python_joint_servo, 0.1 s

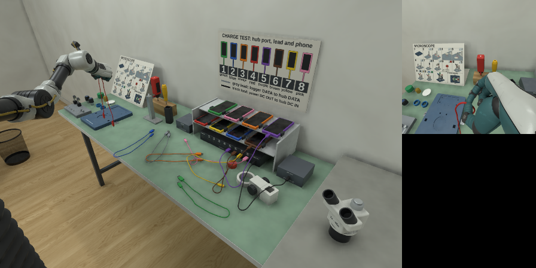R joints 66 5 41 -7 -53 67, 798 -302 1062, 54 39 -74, 58 -82 0, 0, tips 18 39 107, 19 51 108, 7 45 63, -10 43 56, -22 42 51. Torso joints 359. Base. Camera -438 -691 1442, 85 -7 -52, -11 -99 -4
arm.servo_j([1.159, 0.094, 0.720, -0.114, -0.927, 1.168])
arm.gripper.move(0.000)
arm.move_thumb(0.018, 0.039, 0.107)
arm.move_index(0.019, 0.051, 0.108)
arm.move_middle(0.007, 0.045, 0.063)
arm.move_ring(-0.010, 0.043, 0.056)
arm.move_little(-0.022, 0.042, 0.051)
torso.move(0.359)
base.move(0.000, 0.000, 0.000)

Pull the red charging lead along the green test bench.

arm.servo_j([1.171, 0.099, 0.732, -0.106, -0.949, 1.157])
arm.move_thumb(0.019, 0.051, 0.100)
arm.move_index(0.022, 0.040, 0.100)
arm.move_ring(-0.010, 0.042, 0.056)
arm.move_little(-0.021, 0.041, 0.051)
